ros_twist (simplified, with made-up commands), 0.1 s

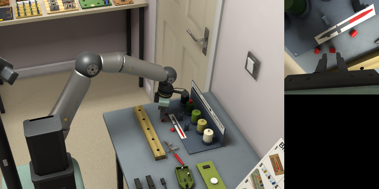R 146 -522 40, 2 6 -100, -92 40 0, 25. Base. Camera -1084 -27 1241, 74 -24 -63, -30 -95 1

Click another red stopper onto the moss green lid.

twist: {linear: {x: 0.010, y: -0.005, z: -0.002}, angular: {x: 0.51, y: -0.09, z: 0.98}}
gripper: {position: 0.025}
cmd_vel: {linear: {x: 0.000, y: 0.000}, angular: {z: 0.00}}
